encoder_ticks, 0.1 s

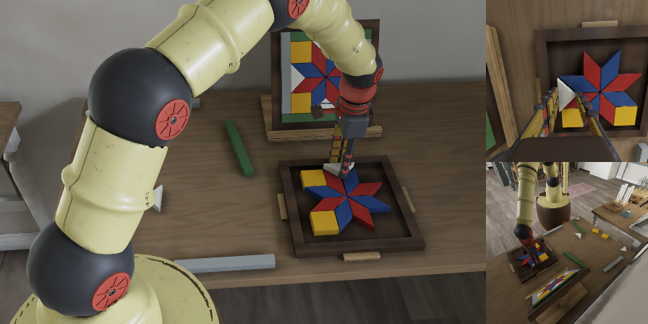R joints 47 35 30 72 0 44 43, 489 -486 62, 0 1 -100, -100 0 0, 38. Torso joints 237. Base. Camera -317 -177 870, 72 -6 -70, -8 -100 0
2581,2442,2386,2863,2054,2547,2537,38,237,0,0,2048

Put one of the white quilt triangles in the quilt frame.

2581,2446,2389,2863,2053,2539,2538,32,237,0,0,2048
